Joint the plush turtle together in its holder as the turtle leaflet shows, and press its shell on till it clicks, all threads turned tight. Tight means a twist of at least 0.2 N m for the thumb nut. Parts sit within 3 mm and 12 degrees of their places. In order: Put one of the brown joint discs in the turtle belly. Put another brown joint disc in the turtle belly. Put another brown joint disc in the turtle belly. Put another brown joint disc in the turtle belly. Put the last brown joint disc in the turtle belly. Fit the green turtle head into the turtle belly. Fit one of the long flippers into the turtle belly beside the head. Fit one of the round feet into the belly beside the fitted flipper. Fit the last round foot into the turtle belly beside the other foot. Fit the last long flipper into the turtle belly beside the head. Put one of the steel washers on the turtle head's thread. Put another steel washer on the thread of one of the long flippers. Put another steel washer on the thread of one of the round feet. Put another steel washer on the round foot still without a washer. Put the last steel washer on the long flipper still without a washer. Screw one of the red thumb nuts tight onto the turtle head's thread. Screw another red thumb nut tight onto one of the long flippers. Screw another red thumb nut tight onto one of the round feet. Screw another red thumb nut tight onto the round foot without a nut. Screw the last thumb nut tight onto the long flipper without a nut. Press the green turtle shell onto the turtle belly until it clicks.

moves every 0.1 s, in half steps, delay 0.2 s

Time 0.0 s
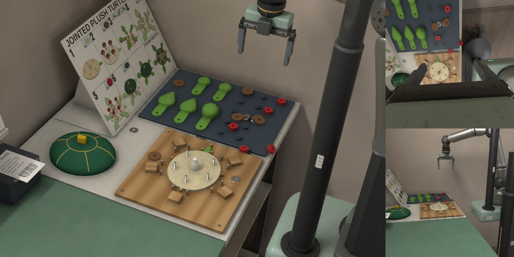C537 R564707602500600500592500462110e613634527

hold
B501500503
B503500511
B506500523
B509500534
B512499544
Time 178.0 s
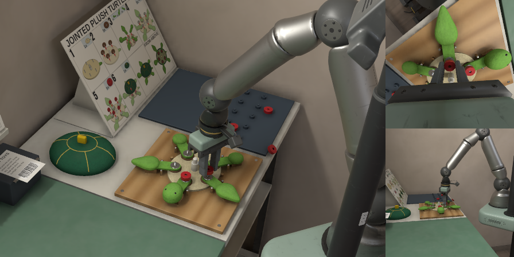C537 R533766557500600500424500435025e586641528

R500502500
hold
hold
R500502500500546500500
R500504500500592500500
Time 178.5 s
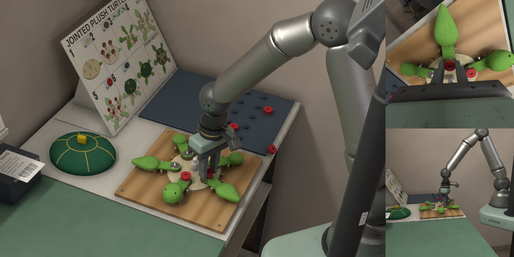C537 R533767557500600500424500435025e585641528

R500502500500608500500
R500502500500610500500e481500475
R500502500500610500500
R500502500500610500500
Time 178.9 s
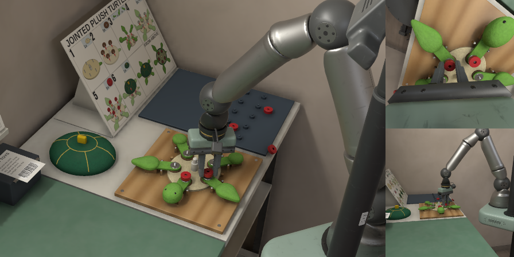C537 R533767557500600500400500505025e583641524

R500502500500610500500
R500502500499610498500
R500502500500610500500
R500502500500610500500
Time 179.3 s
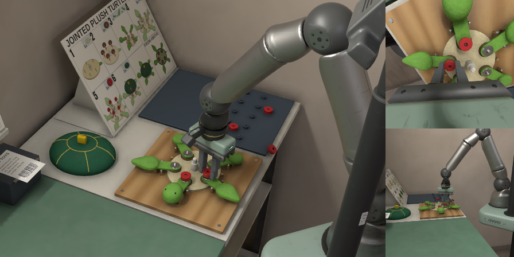C537 R533767557500600500437500577025e580641520

R500502500500610500500e479506476
R500502500500610500500
R500502500500610500500
R500502500500610500500
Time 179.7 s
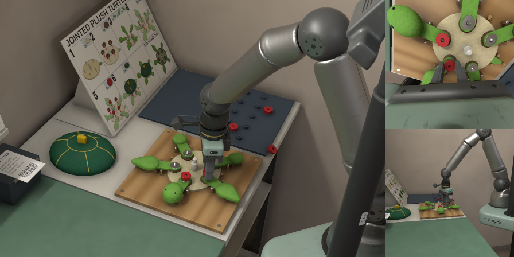C537 R533768557500600500515500599025e576642515

R500502500500610500500
R500502500500610500500e476510473
R500502500500610500500
R501502502500608500500
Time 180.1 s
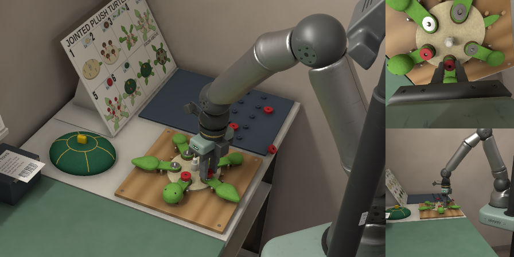C537 R533768557500600500584500554025e572643509

R501502502500608500500
R501502502500610500500
R500502500500610500500e471518466
R500502500500610500500
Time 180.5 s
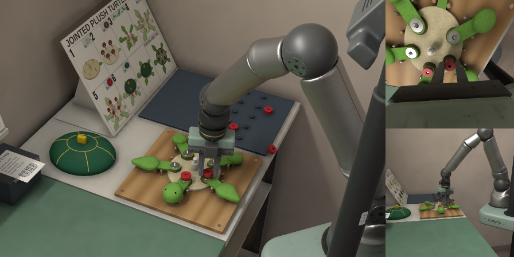C537 R533768557500600500593500464025e568645504

R500502500500608500500
R500502500500608500500
R500502500502610499500
R500502500502602499510e465530461
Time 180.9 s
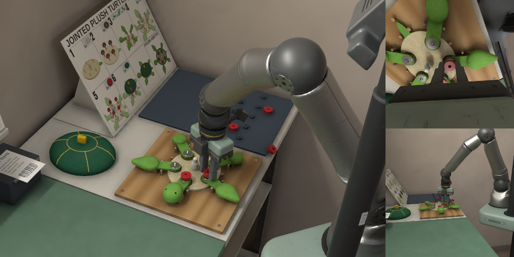C537 R533768557500600500546500411025e562649496

R500502500500562500508
R500502500500522500500
hold
R500500500500492500500
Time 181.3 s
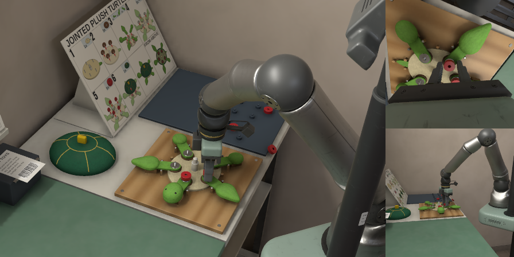C537 R533768557500600500498500400033e557653491

R500500500500452500500
R500500500500412500500
R500500500500394500500
R500500500500390500500
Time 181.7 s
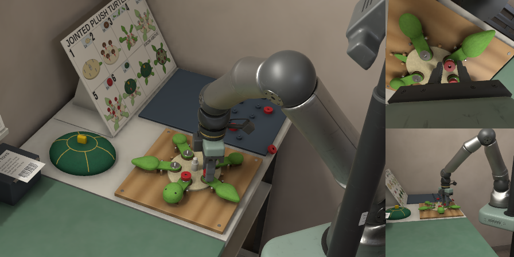C537 R533768557500600500532500405033e560650495

R500500500500390500500e525484529
R500500500500392500500
R499500498500392500500
R500498500500392500500
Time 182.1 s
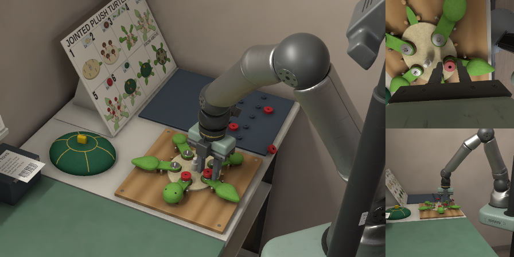C537 R533768557500600500592500461033e566646502

R500500500499390498500
R500500500500392500500
R500500500498392501500e517492524
R502500499500392500500
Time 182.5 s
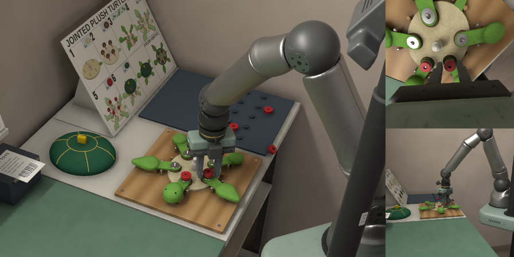C537 R533768557500600500586500551033e572643509

R498500501500390500500
R500498500500392500500
R500500500500392500500
R500500500500390500500
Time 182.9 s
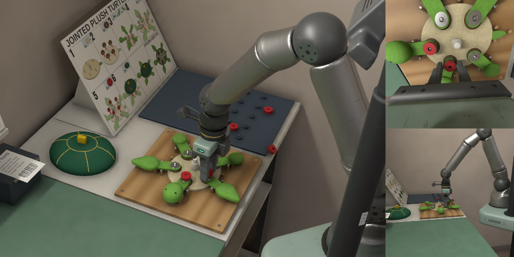C537 R533768557500600500530500596033e576642514

R500500500500390500500e512498517
R500500500500392500500
R500500500500392500500
R501500502500392500500
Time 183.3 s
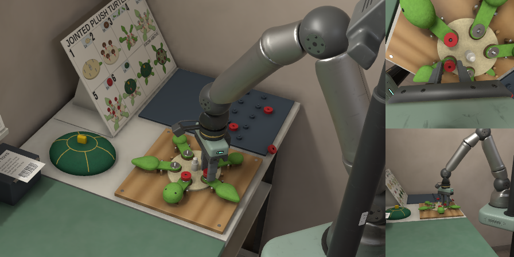C537 R533768557500600500449500586033e579641519

R500500500500392500500
R499500498500392500500
R500500500500390500500e510500516
R500500500500390500500
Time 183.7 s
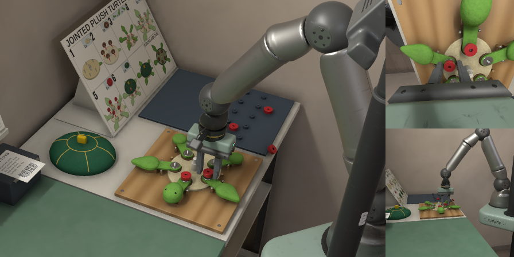C537 R533768557500600500402500520033e582641524

R500500500500392500500
R500500500500400500500
R500500500500438500500
R500500500500478500500
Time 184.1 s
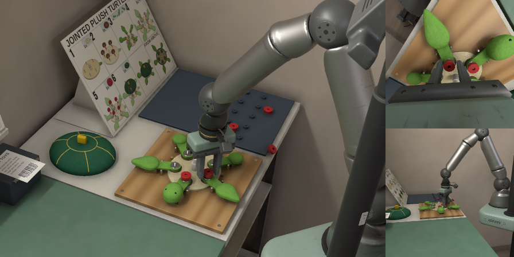C537 R533768557500600500419500442033e585641528

hold
R500500500498502501467
hold
R500500500500500500500
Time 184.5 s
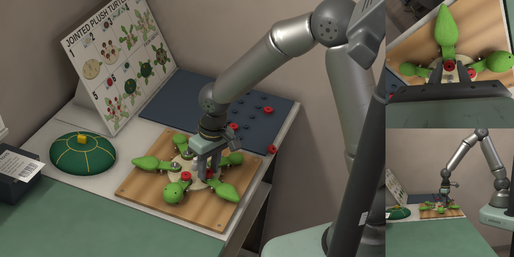C537 R533768557500600500424500434025e585641528

hold
hold
hold
R500500500500548500500
R500500500500594500500
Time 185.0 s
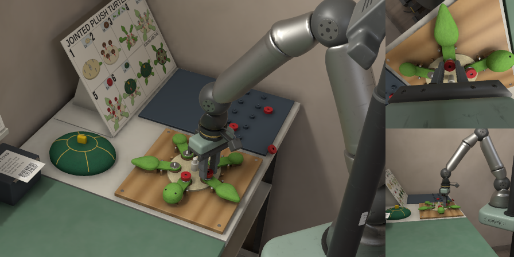C537 R533768557500600500425500434025e585641528

R500500500500608500500e483500474
R500500500500608500500
R500500500502608499500
R500500500500610500500
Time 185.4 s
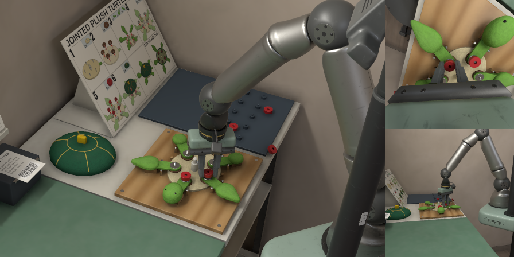C537 R533768557500600500401500516025e582641524

R500500500500610500500
R500500500500608500500
R500500500500608500500
R500500500500608500500e481504475
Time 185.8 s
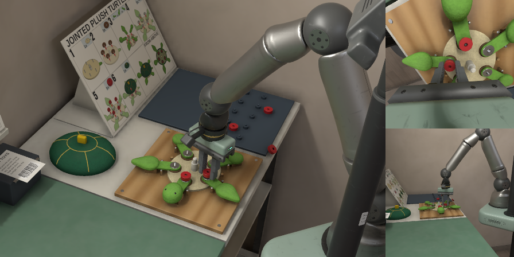C537 R533768557500600500446500584025e580641520

R500500500500610500500
R500500500499610498500
R500500500500608500500
R500500500502608499500
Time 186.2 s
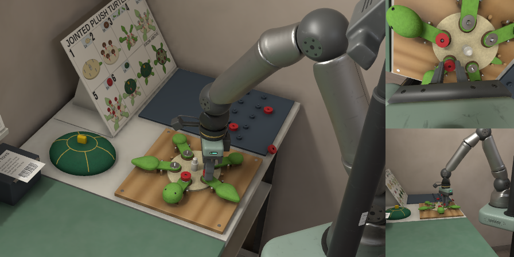C537 R533768557500600500516500599025e576642515

R500500500500608500500
R500500500500608500500e477508472
R500500500500610500500
R500500500500610500500
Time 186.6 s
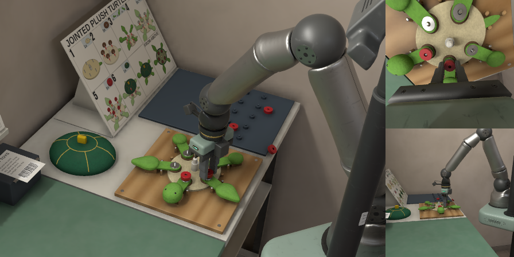C537 R533768557500600500584500555025e572643510

R500500500500610500500
R500500500500608500500
R500500500500608500500e473516465
R500500500500608500500
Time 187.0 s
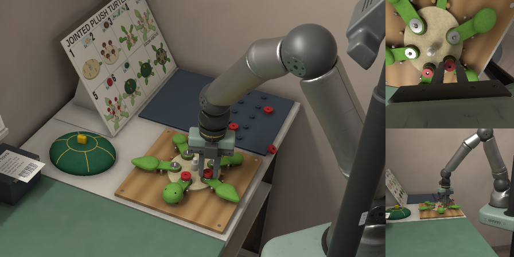C537 R533768557500600500597500474025e568645504

R500500500500610500500
R500500500500610500500
R500500500500608500500
R500500500500600500510
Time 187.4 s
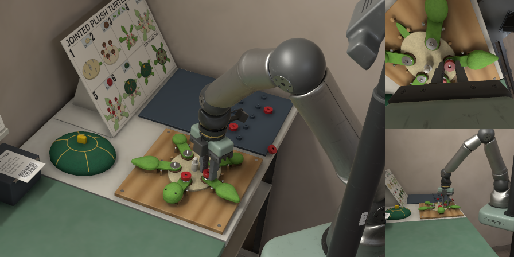C537 R533768557500600500536500407025e561649496

R500500500500562500509e478520474
R500500500500522500500
hold
R500500500499492498500
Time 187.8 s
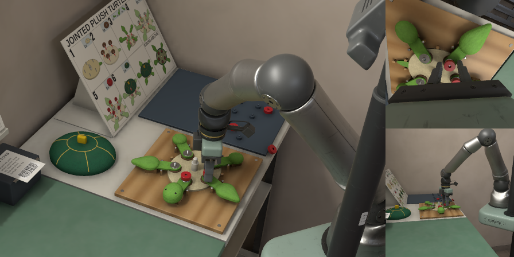C537 R533768557500600500498500400034e557653491

R500502500499452498500
R500502500500410500500
R501498502501394502500
R500498500500392500500
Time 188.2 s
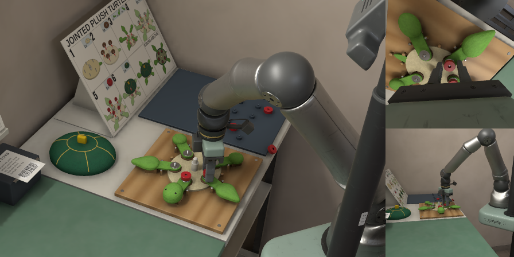C537 R533768557500600500542500409034e560650494

R500500500500392500500
R500500500500390500500e523484530
R500500500500390500500
R500500500500392500500
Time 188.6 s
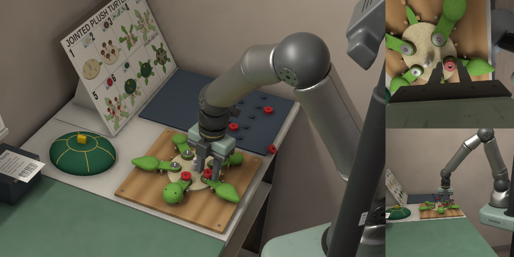C537 R533768557500600500592500461034e566646502

R502500499499392498500
R500500500499392498500
R498500501498392501500e519494523
R500498500498392501500
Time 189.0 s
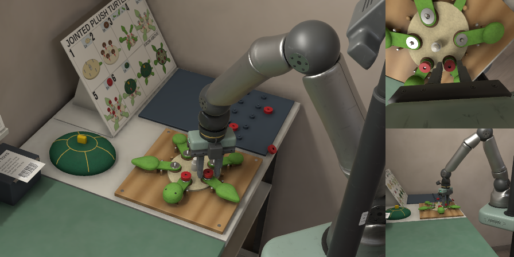C537 R533768557500600500591499542034e571643509

R499500498500390500500
R500500500500390500500
R500500500500392500500
R500500500500392500500
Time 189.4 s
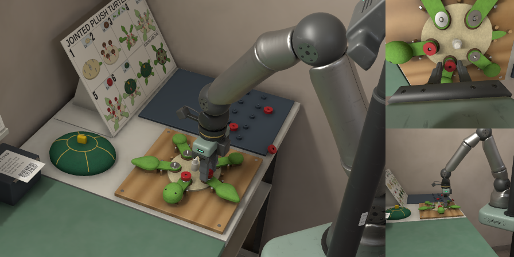C537 R533768557500600500529500596034e575642514

R500500500500392500500
R500500500500392500500e510498518
R500500500500390500500
R500500500500390500500
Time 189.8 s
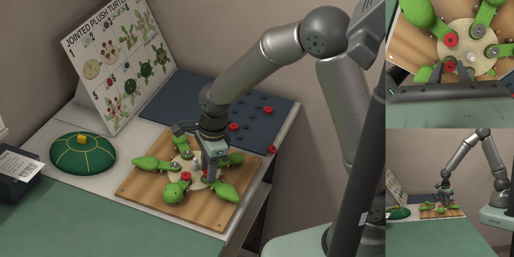C537 R533768557500600500449500586034e579641519

R501500502500392500500
R500500500500392500500
R500500500498392501500e512500515
R500500500498392501500
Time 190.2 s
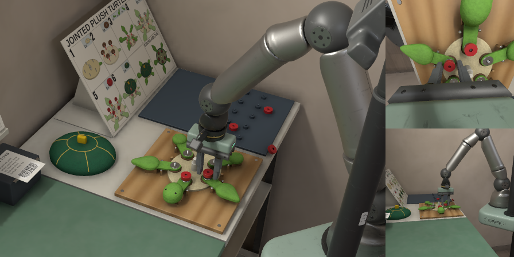C537 R533768557500600500400500509034e582641524

R499500498500390500500
R500500500500398500500
R500500500500438500500
R500500500500480500500
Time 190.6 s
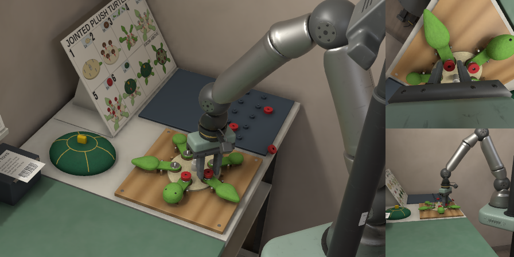C537 R533768557500600500419500442034e585641528

hold
R500500500500500500467
hold
hold
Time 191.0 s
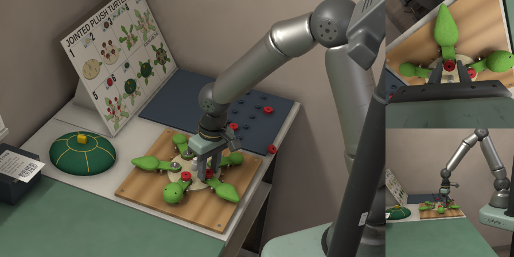C537 R533768557500600500425500434026e585641528

hold
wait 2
R500500500500548500500
R500500500500594500500
R500500500500608500500
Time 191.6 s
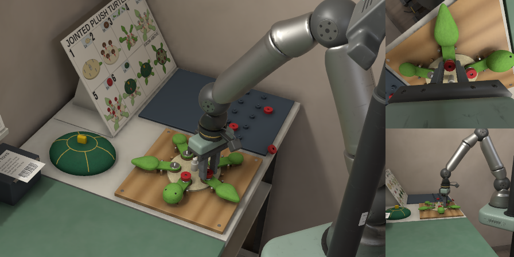C537 R533768557500600500416500446026e585641528

R500500500500608500500
R500500500500608500500e483498474
R500500500502608499500
R500500500502608499500
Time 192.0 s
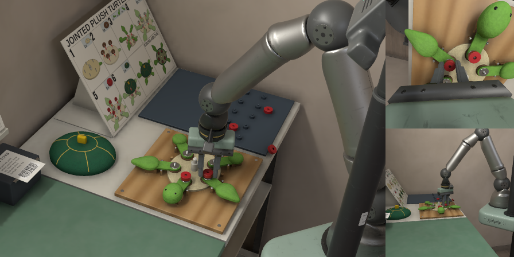C537 R533768557500600499403500526026e581641523

R500500500500610500500
R500500500500610500500
R500500500500608500500
R500500500502608499500
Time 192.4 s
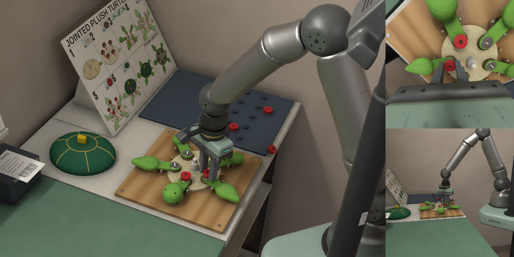C537 R533768557500600500455500589026e578641519

R500500500502610499500e482504472
R500500500500610500500
R500500500500608500500
R501500502502608499500
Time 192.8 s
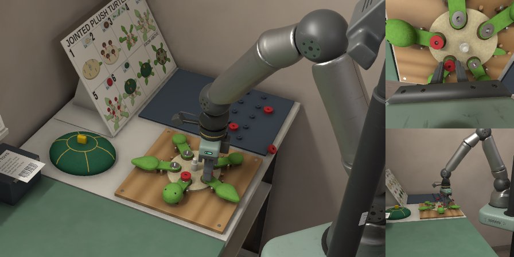C537 R533768557500600499536501593026e575642514

R500500500502608499500e477508472
R500500500500610500500
R500500500500610500500
R500500500500608500500
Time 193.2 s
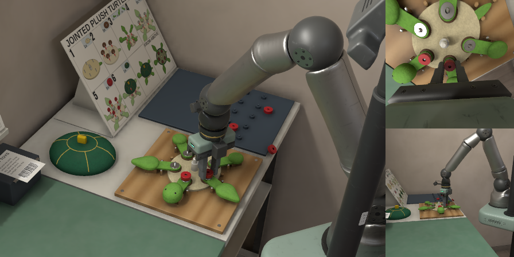C537 R533768557500600500593500536026e571643508

R500500500499608498500e473514465
R500500500499610498500
R500500500500610500500
R501500502500608500500
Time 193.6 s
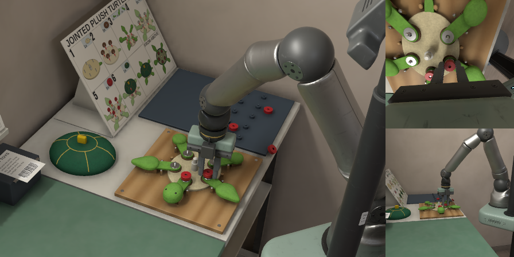C537 R533768557500600500589500455026e566646501

R500500500500608500500
R500500500500608500500e466526459
R500500500500600500510
R500500500500562500507
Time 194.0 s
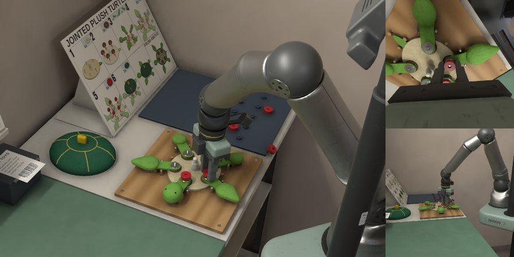C537 R533768557500600500526500403026e560651494

R500500500500514500500
R500500500500458500500
R500500500500412500500
R503500501500394500500
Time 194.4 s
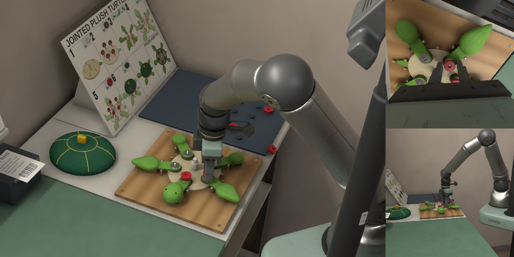C537 R533768557500600500513500401033e558652493

R500500500500390500500
R499500498500390500500
R500500500500392500500e523486528
R500500500500392500500
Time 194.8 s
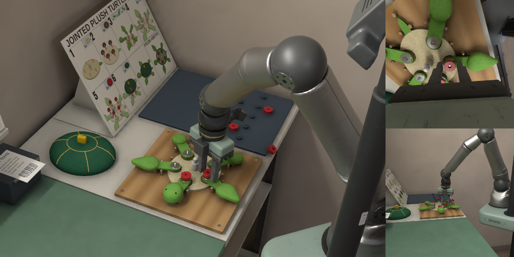C537 R533768557500600500582500443033e565646501

R498500501500390500500
R500500500500390500500
R500500500500392500500
R500498500499392498500
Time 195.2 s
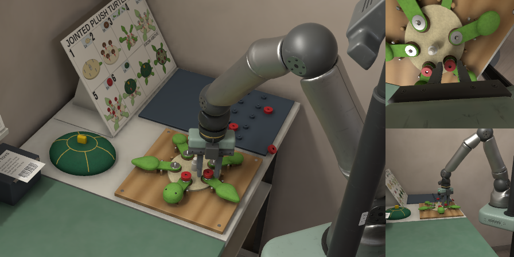C537 R533768557500600500597500523033e570644508

R500500500499392498500e516496520
R500500500500392500500
R500500500500392500500
R500500500500392500500
